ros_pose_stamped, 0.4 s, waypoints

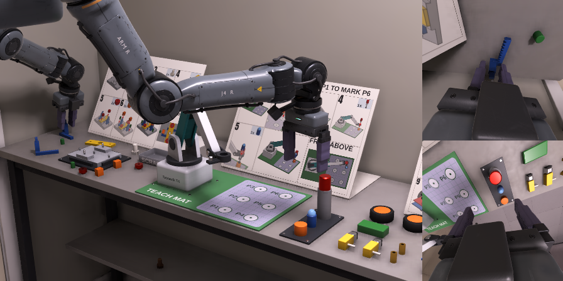R 538 -385 163, 0 0 -100, 0 -100 0, 94. L 437 633 41, -3 29 -96, -100 -9 0, 32. Base. Camera -559 -1399 732, 59 74 -33, 77 -63 -3
right_pose: {position: {x: 0.5375, y: -0.3855, z: 0.1632}, orientation: {x: 1.000, y: 0.000, z: 0.000, w: 0.000}}
right_gripper: {position: 0.0940}
left_pose: {position: {x: 0.4370, y: 0.6327, z: 0.0408}, orientation: {x: -0.731, y: 0.667, z: 0.110, w: 0.100}}
left_gripper: {position: 0.0318}
base: {forward: 0.0000, left: 0.0000, turn_left: 0.000}

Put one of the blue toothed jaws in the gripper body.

right_pose: {position: {x: 0.5376, y: -0.3854, z: 0.1632}, orientation: {x: 1.000, y: 0.000, z: 0.000, w: 0.000}}
left_pose: {position: {x: 0.4368, y: 0.6328, z: 0.0413}, orientation: {x: -0.731, y: 0.666, z: 0.110, w: 0.100}}
left_gripper: {position: 0.0000}
base: {forward: 0.0001, left: 0.0002, turn_left: 0.000}
